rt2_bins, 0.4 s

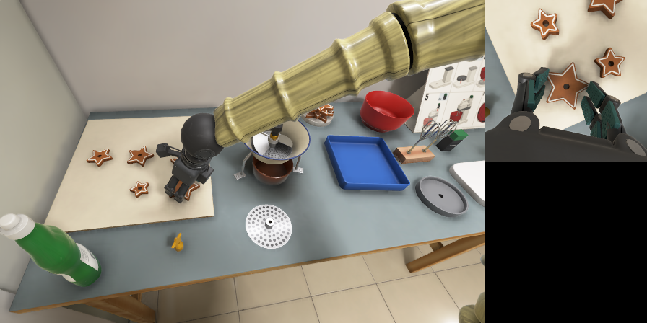R 679 -15 39, 28 19 -94, 57 -82 0, 70. Base. Camera 314 38 555, 55 -35 -76, -45 -89 8

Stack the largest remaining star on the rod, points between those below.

0 128 128 126 127 126 128 137 128 128 128
